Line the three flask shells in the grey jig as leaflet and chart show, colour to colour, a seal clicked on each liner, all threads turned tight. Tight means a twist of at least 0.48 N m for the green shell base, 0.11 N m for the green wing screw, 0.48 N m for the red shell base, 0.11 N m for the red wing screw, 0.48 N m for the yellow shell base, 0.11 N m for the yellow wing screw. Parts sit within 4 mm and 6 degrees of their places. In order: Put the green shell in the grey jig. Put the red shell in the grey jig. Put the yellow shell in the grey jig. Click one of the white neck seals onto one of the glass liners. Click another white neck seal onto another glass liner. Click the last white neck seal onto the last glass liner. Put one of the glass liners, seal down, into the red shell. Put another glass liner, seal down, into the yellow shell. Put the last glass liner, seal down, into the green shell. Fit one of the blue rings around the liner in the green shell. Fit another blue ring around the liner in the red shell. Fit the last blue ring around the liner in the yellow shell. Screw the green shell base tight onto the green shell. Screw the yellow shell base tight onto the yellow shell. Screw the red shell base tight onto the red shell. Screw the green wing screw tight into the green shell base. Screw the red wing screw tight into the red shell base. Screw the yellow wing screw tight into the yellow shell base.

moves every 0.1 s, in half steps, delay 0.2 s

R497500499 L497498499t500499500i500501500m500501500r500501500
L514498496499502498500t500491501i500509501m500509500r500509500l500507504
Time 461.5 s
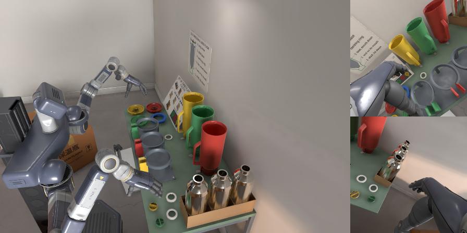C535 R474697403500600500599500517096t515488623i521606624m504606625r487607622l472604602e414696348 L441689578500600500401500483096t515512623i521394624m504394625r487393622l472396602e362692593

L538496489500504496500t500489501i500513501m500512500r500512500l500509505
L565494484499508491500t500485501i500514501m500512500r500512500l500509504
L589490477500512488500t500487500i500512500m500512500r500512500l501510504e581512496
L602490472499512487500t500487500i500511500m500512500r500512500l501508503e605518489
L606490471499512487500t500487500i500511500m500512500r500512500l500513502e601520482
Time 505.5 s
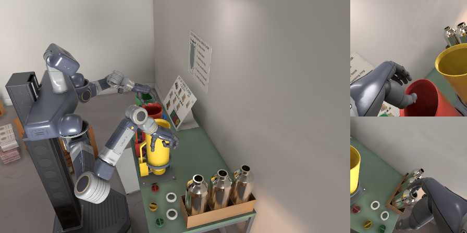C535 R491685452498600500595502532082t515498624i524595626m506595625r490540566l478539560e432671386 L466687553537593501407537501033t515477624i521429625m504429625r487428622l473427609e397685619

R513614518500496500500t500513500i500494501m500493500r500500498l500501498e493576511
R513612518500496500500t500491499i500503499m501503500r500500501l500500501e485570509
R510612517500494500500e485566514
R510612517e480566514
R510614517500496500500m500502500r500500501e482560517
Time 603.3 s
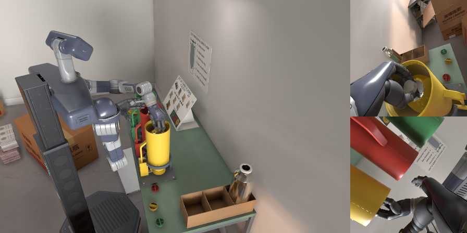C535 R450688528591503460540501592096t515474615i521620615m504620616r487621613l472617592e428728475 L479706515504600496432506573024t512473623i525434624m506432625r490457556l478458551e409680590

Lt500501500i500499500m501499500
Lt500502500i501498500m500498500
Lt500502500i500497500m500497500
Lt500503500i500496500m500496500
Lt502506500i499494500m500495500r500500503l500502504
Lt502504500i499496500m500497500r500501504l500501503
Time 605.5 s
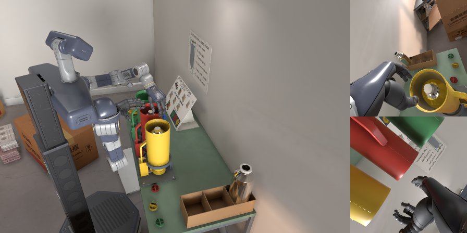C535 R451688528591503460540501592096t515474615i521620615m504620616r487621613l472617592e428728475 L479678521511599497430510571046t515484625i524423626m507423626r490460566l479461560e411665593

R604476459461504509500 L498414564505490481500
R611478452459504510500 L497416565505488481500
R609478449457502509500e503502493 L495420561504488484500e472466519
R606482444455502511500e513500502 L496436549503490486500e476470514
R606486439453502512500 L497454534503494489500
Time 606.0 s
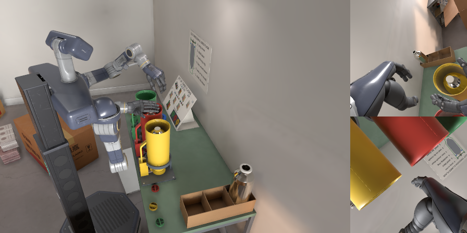C535 R474683519590498457542531585096t515475615i521619616m504619617r487620613l472616593e430729471 L479653539527596502426520564046t515484625i524423626m507423626r490460566l479461560e404655600

R603492431451502511500 L499476517
R599500427449500512500
R593510421445498514500
R590518416442498516500
R583528413439496518500
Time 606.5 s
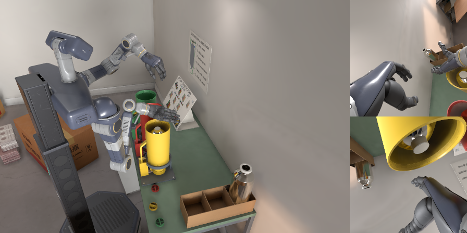C535 R503680502590488458538570561096t515475615i521619616m504619617r487620614l472616593e434729472 L479643548534594505424524561046t515484625i524423626m507423626r490460566l479461560e400651602

R578538412437496519500
R574546409437494519500
R572552410437494519500
R568560415437494519500
R567568421435494520500
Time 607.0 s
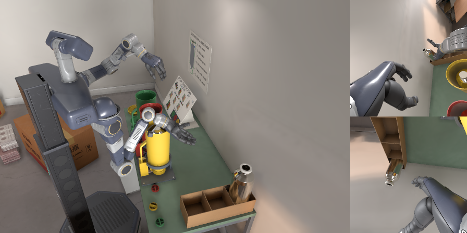C535 R526688479594482470523597513096t515475615i521619616m504619617r487620614l472616593e435729467 L479643548534594505424524561046t515484625i524423626m507423626r490460566l479461560e400651602

R563576430435494520500
R559582439434494518500
R552586450431496518500
R543588463431496518500
R538588477433494517500
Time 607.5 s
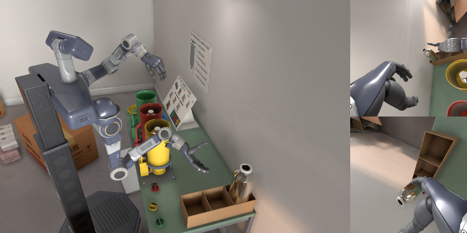C535 R545707459598485486507589455096t515475615i521619616m504619617r487620614l472616593e431730462 L479643548534594505424524561046t515484625i524423626m507423626r490460566l479461560e400651602

R531588486433494517500
R527588495432494515500
R527584502433494512500
R534576506438492509500
R543564509446492507500
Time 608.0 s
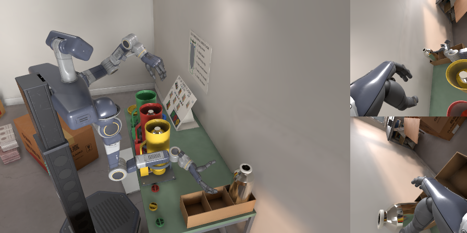C535 R555731452600495497499544410096t515475615i521619616m504619617r487620614l472616593e431730462 L479643548534594505424524561046t515484625i524423626m507423626r490460566l479461560e400651602

R551542507462492502500
R552522506477494500500
R532508502488496500500
R510500501
hold
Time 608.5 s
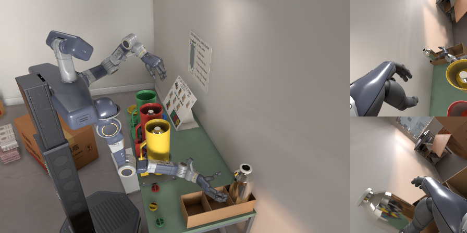C535 R568746454600500504504502400096t515475615i521619616m504619617r487620614l472616593e444728467 L480643548534594506424524561046t515484625i524423626m507423626r490460566l479461560e400651602

hold
R521500504500502500500
R547502509
R562500510
R562502507
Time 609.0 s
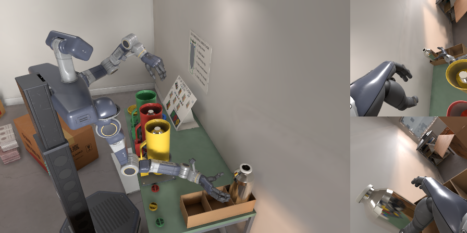C535 R571747454600500505505500400096t515475615i521619616m504619617r487620614l472616593e447727468 L479643548534594506424524561046t515484625i524423626m507423626r490460566l479461560e400651602

R558498503
R548496499
R528496500
hold
hold
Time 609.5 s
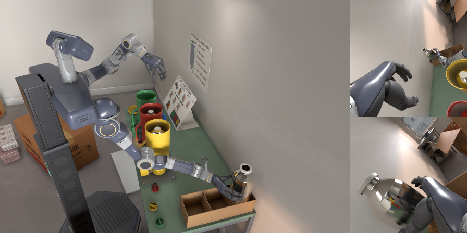C535 R588747456600499504504500400096t515475615i521619616m504619617r487620614l472616593e467718471 L480643548534594505424524561046t515484625i524423626m507423626r490460566l479461560e400651602

Rt500501502i500494504m500496503r500495503l500496504
Rt500510507i500486508m500488508r500488508l500489509
Rt500511507i500486508m500488507r500488507l500489508
Rt500510505i500485505m500487505r500488505l500490507
Rt500504502i500489503m500487502r500487502l500490506
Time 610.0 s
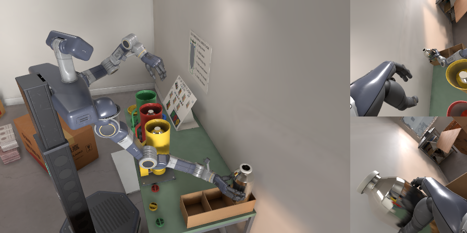C535 R589747456600500504504500400096t515477618i521614620m504615621r487615617l472612597e469717471 L479643548534594506424524561046t515484625i524423626m507423626r490460566l479461560e400651602

Ri499500500m500489501r500489501
Rt501508503i499499500m500501500r500495500l500497502
Rt502527507i499493502m500499500r500499500
Rt501543507i500480505m500493501r501496501l501500500
Rt501553503i500473504m500485500r501491501l500498501
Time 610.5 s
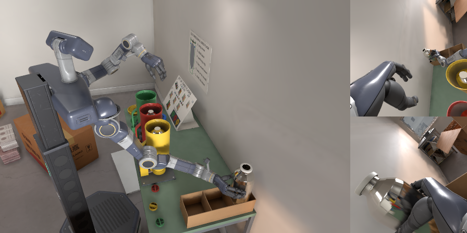C535 R589747456600500504504500400096t514480620i521605624m504601626r487601621l472598606e469717471 L479643548534594506424524561046t515484625i524423626m507423626r490460566l479461560e400651602

Rt500551503l500497501
Rt500551503m500485500l500496502
Rl500497501
Rl500499500
Rt499551503r501490502l500498501
hold
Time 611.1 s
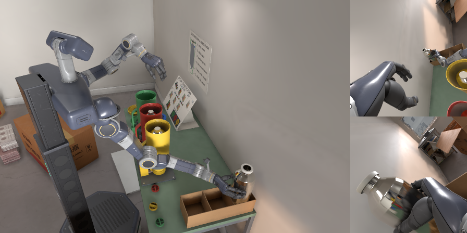C535 R589747456600500504504500400096t515485622i521602625m504602625r487602621l472598606e469717471 L480643548534594506424524561046t515484625i524423626m507423626r490460566l479461560e400651602

hold
R498494501
Rt498551503r501491501l500497501
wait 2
R496468500t499550503m501485501l500503498
R496438500
R498416501500500500500i500476504l499503498
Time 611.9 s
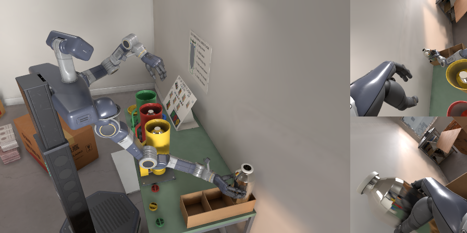C535 R589747456600500504504500400096t514485622i521602625m504602625r487602621l472598605e469717471 L480643548534594506424524561046t515484625i524423626m507423626r490460566l479461560e400651602

R498408501l500505497
R497398499
R492392498501500497500t503549503r500489502e486504511
R475410494504496491500e475512501
R464438491504494488500e466516494
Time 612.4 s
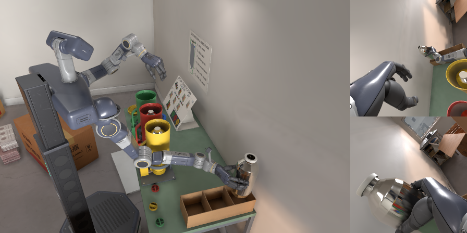C535 R589726456600501504504500400096t511485622i521603625m504603626r487603621l472604602e461721475 L480643548534594506424524561046t515484625i524423626m507423626r490460566l479461560e400651602

R473468493504496491500
Rt504548504i499474504
R497494499
hold
L496498500
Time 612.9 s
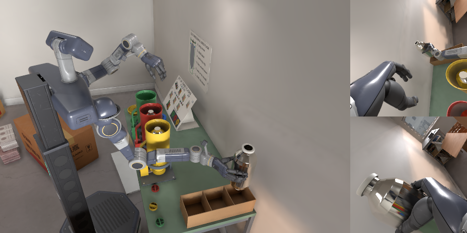C535 R584713455600495507508503400096t512485622i521603625m504603626r487603621l472605601e455723474 L479643548534594506424524561046t515484625i524423626m507423626r490460566l479461560e400651602

R496486500e503488501 L495488499e500492500
R496470500e503472501 L495472499e500476500
R496454500e504460502 L496458500e500462500
R497446499e504456502 L496450500e502454499
R498444501e504456502 L496448500e502454499
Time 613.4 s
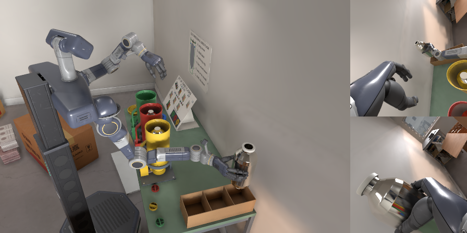C535 R584710455600494507507503400096t513485622i521603625m504603626r487602621l472605601e455721474 L480640548534594505424524561046t515484625i524423626m507423626r490460566l479461560e400648602

R496450500t504548504i499475504m500484500e504458502 L496454500e502458499
R496456500e501458502 L496458500e500462500
R497466499e502458499 L496468500e498468501
R498480501e503470498 L496482500e497482502
hold
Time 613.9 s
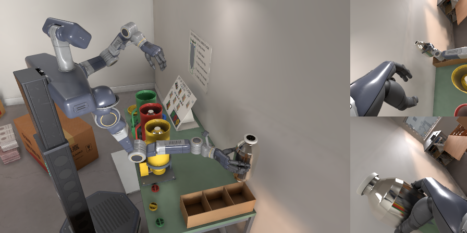C535 R584697455600494507507503400096t514485622i521603625m503602626r487602622l472605601e455709475 L480627548534594505424524561046t515484625i524423626m507423626r490460566l479461560e400635602

hold
hold
hold
R466490509515496498500
R433488521530492496500
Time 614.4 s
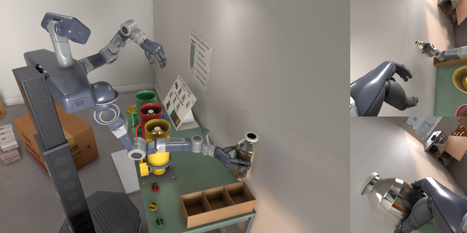C535 R584695455600495507507503400096t514485622i520603625m503602626r486602622l472605601e455706474 L480626548534594506424524561046t515484625i524423626m507423626r490460566l479461560e400633602

R411484534540488497500t501547504i500475504
R400478543548488499500
R397474554553488503500
R400472567555488507500 L497500499
R406472577556490508500
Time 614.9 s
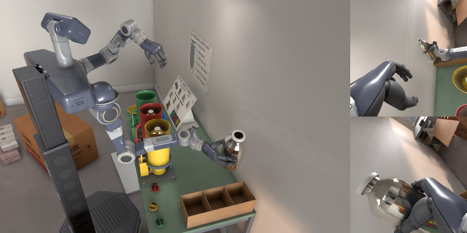C535 R567692462599490512515531406096t514485622i521603625m503602626r486602622l472605601e439710471 L479625548534594505424524561046t515484625i524423626m507423626r490460566l479461560e400633602

R412472583556492508500
R416472590553492508500
R418474593552494509500
R422474595553496508500
R425474596552496506500
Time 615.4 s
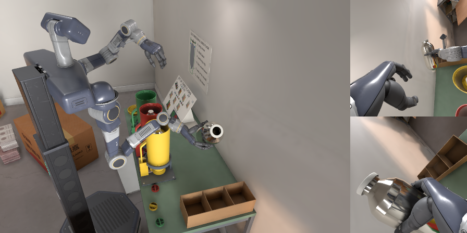C535 R542685483598490515518574435096t514485622i521603625m503602626r487602622l472605601e430712465 L480626548534594505424524561046t515484625i524423626m507423626r490460566l479461560e400633602

R426474598552496506500
R426474598553496508500
R425476596553496508500
R423476597552496506500
R423474597552494506500
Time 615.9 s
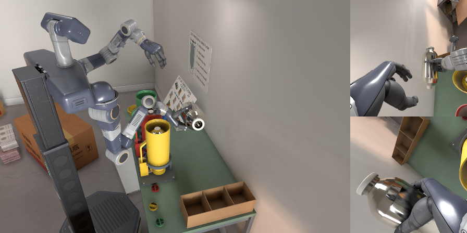C535 R522679509599490514513597479096t514485622i521603625m503602626r487602622l472605601e432711471 L479626548534594505424524561046t515484625i524423626m507423626r490460566l479461560e400633602

R424476594552494506500
R424476594553494508500t501546504m501484501r501489502
R424474594553492508500
R423474593551490507500
R423474590551490507500
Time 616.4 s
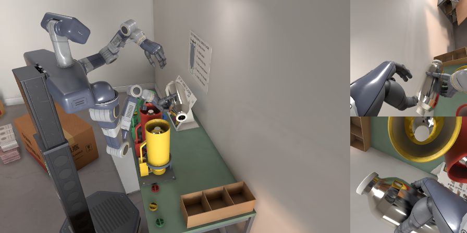C535 R501674536599490513506596528096t514485622i521603625m504602626r487602622l472605601e430709480 L479625548534594505424524561046t515484625i524423626m507423626r490460566l479461560e400633602

R424472592553490508500
R424472592555488509500
R423474590555488509500
R423476590553486510500t499545504r500490502
R423480590553484510500e495494515
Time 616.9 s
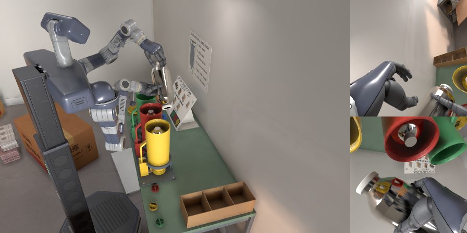C535 R481667562598490517495571570096t515485622i521603625m504602626r487602622l472605601e426707487 L479625548534594505424524561046t515484625i524423626m507423626r490460566l479461560e400633602

R423486590554484512500e497494514
R425494589553482519500
R427500585551480523500
R440504571540482525500t497545504r500491501
R455506550529486522500
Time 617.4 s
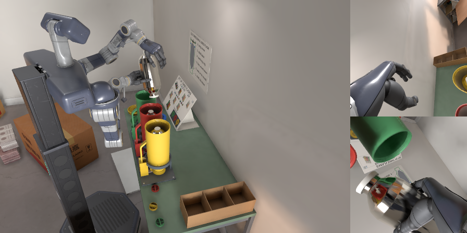C535 R460663588596492525478526594096t516484622i521603625m504602626r487601622l472605601e423704492 L479625548534594505424524561046t515484625i524423626m507423626r490460566l479461560e400633602

R478502525517492513500
hold
hold
Rt496545504i500476504
hold
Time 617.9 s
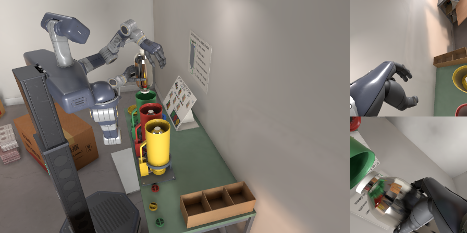C535 R450665601594500534466500594096t516484622i521602625m504602626r487601622l472605601e421703494 L479625548534594505424524561046t515484625i524423626m507423626r490460566l479461560e400633602

hold
R500498496
R501500495t495545504
hold
hold
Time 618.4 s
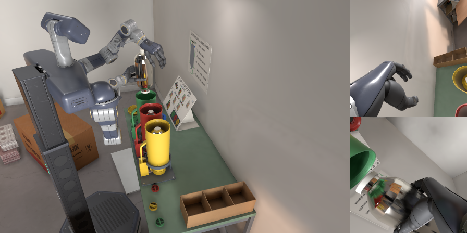C535 R450665600594500534466500594096t515484622i522603625m505602626r487601622l472605601e421703494 L479625548534594505424524561046t515484625i524423626m507423626r490460566l479461560e400633602

R500496496
hold
R498504497 L496498505t500505500i500495500m500495500
R498526497499500503500 L486500527499498505500
R499548498500500504500 L474502555497496511500
R499558498 L460504582497496514500
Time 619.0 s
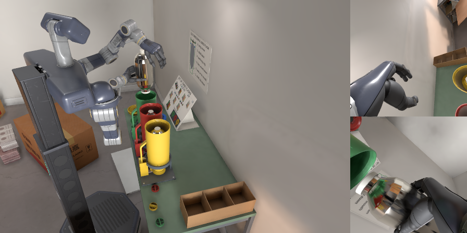C535 R450665600594500534466500594096t514484622i522603625m505602626r487602622l472605601e421703493 L479625549534594505424524561047t515484625i524422626m507422626r490460566l479461560e400633602

R499560498 L451506597496498516500e450512525
R498560497 L448508603496496516500e449508524
R498558497 L448510603496496516500e451506520
R500550496 L448514601496496516500e456506517
R500538496 L450520595496496516500e460504515
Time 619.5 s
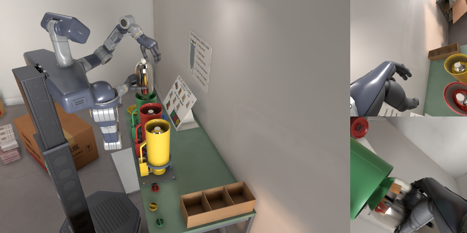C535 R450681600594502534466499594096t514484622i522603625m505602626r487602622l472605601e423706487 L468627572522597503420517557055t515488625i524418626m507418626r490460566l479461560e389636608

R500520496 L453532586496498516500
Rt496544504r500490502 L462542569495498515500
L477550544497498511500
L490548522500500507500
L496526505
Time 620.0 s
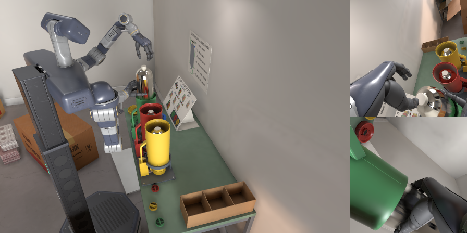C535 R450690600594502534466499594096t514484622i522603625m505602626r487602622l472605601e423708484 L455635597508600498416508554055t515488625i524418626m507418626r490460566l479461560e377640611

hold
L500498496
R499496498
hold
hold
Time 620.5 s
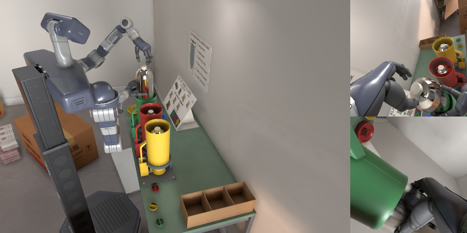C535 R450690600594502534466499594096t514484622i522602625m505602626r488602622l472605601e423708484 L453642600505600497416505555055t515488625i524418626m507418626r490460566l479461560e376644611

Rt497544504 L501498495
R499496498
L500498493
hold
hold
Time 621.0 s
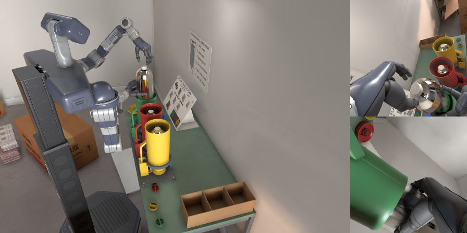C535 R450690600594502534466499594096t514484621i522602625m505602626r488601622l472605601e423708485 L454642600505600497416505554055t515488625i524418626m507418626r490460566l479461560e376644611

L501514497
L501530497498500501500
L501536497
L500532496e490520499
Rt498544504 L500518496
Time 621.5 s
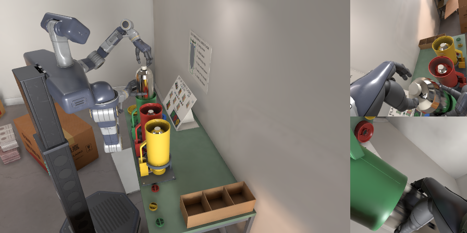C535 R450690600594502534466499594096t514484621i522602625m505602626r488601623l472605601e423708485 L454645600504600497416505554055t515488625i524418626m507418626r490460566l479461560e376646611

hold
L500500496
Lt500495500i500504500m500505500
Lt500487500i500512500m500513500
Li500512500m500513500
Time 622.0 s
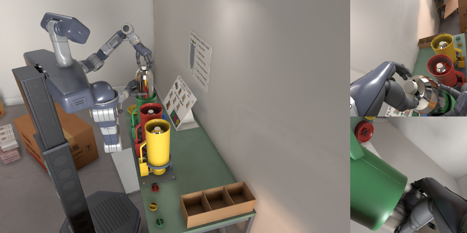C535 R450690600594502534466499594096t514484622i522602625m505602626r488601623l472605601e423708485 L454650600504600497416505554055t515488625i524418626m507418626r490460566l479461560e374649611

Lt500488500i500513500m500513500
Lt500489500i500513500m500512500
Lt500497499i500506499m500502499
Lt501490497i499504498m499506497r500500499l500500499
Lt502472490i497510495m499512493r500500497l500500498
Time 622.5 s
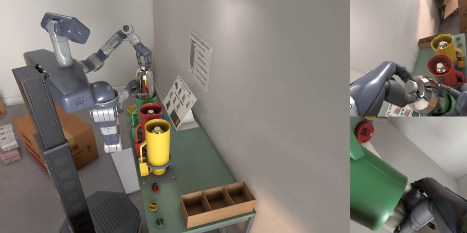C535 R450690600594502534466499594096t515484622i522602625m505602626r488601623l472605601e423708485 L454650600504600497416505554028t515477626i525434627m507433627r490460566l479461560e374649611

Lt505458482i497518493m499520491l501500497
Lt505456479i497521492m499522489r500500497
Li497522492r500500497l501499497
Lm498523489r500500497
Lr500500497l500500498
Lr500500497l500500498
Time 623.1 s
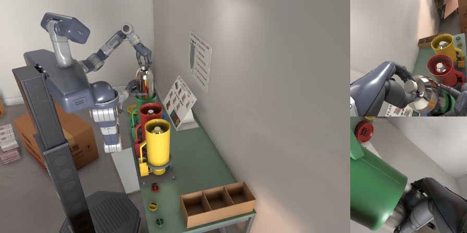C535 R450690600594502534466499594096t515484622i522602625m505602626r488601623l472605601e423707485 L454650600504600497416505554025t515474624i525434625m507433625r490460562l479460556e374649611

hold
R500498496t498533505i499482503m500488500r500493501 Li496522492r500499497l500499498
Rt499511503i500494501m500496500r500498501
Rt500499500i500501500m500501500r500501500l500501500
Rt500498499i500502499m500502500r500502500l500502498 Lr500499499l500499498
Rt499497499i500503500m500503500r500503499l500503498
Rt499497499i500502499m500504499r500504499l500504497
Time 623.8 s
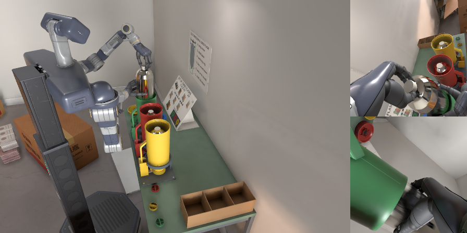C535 R450690600594502534466499594096t516483621i522604625m505603626r488603623l472606601e423708485 L454650600504600497416505555025t515473624i524434625m505433625r490459557l479459552e374649611

Rt499492495i499510494m500511494r500510495l500510492 Lr499499499
Rt500496497i499510494m499508495r500509495l500507494
Rt501500498i499507496m499506496r500507496l500503498
Rt501503501l500498502
Rt500502500l500497503
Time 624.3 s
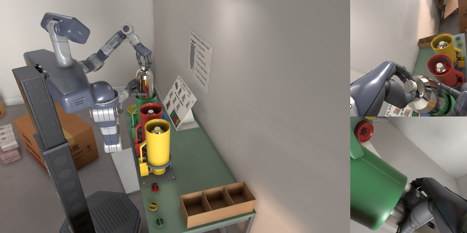C535 R450690600594502534466499594096t514475617i522612620m505613622r488612619l472615594e423708485 L454650600504600497416505554025t515473624i524434625m505433625r490458556l478458551e374650611

Rt500501500r500501500
R495500496t500499499i500505496m500506496r500506496l500504497
R479500489t499495497
R459500482i500504497
R443498475
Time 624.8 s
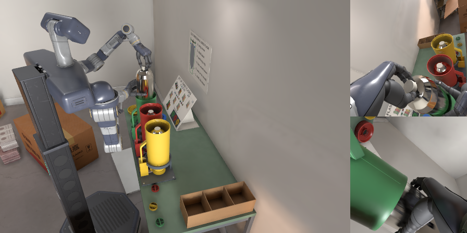C535 R450690600594502534466499594096t515478618i521616618m504616620r488616616l472614596e423708485 L454650600504600497416505554025t515473624i524434625m505433625r490457556l478458551e374650611

R433496470t501499499 L498500497
R425492468 L498520497
R423490469 L499546498
R436490475 L499562498
R456492482 L498566497
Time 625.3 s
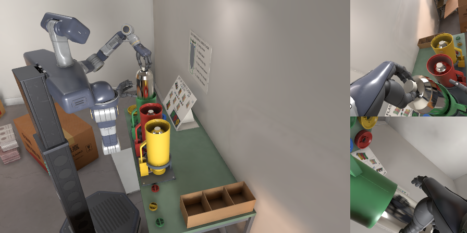C535 R434690594594502534466499594096t515474615i521620615m504620616r488620613l472616594e421708482 L454652600504600497416505554025t515473624i524434625m505433625r490457556l478458551e374651611

R479494489 L498570497e479544489
R494496494 L498576497e478544487
L500578496t504458480i497524491m500523490r500499500e481546483
L501580497
L499580498
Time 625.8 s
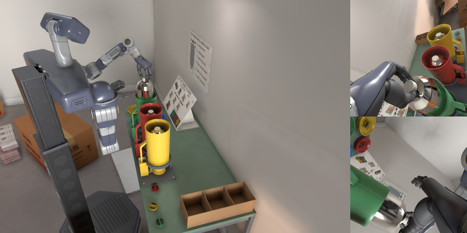C535 R424688591594502534466499594096t516474615i521620615m504620616r488620613l472616594e418708483 L453672600504600497416505554025t515473624i524434625m505433625r490457556l478458551e369664608

L498578497
L500570496
L500562496
L498546497e489518490
L498532497
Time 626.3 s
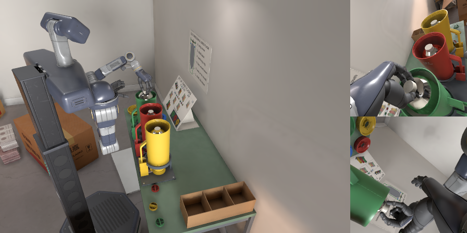C535 R424688591594502534466499594096t516474615i521620615m504620616r488620613l472616594e418707483 L453695600504600496416505554024t513473624i525435625m504433626r490457556l478458551e364677602

L499524498m501524488
L501522497
L500512496
L498504497m507524488
Lt504461482i496519492
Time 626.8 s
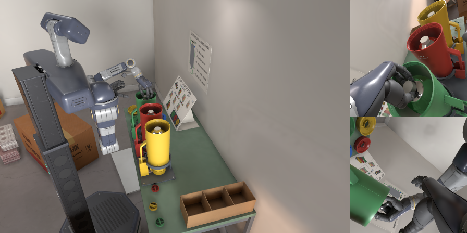C535 R424688591594502534466499594096t516474615i521620615m504620616r488620613l472616594e418708483 L454705600504600497416506554022t514473624i525437625m498435625r490457556l478458551e362682599

Lt502468487i496515494m507520491r500500499
Lt502469488m507519491
Lt501469488
R505504485492500495500 Lt500483495i498508497m502511496
R516510465479502485500 Lt500499500i500501500m497502500r500500501
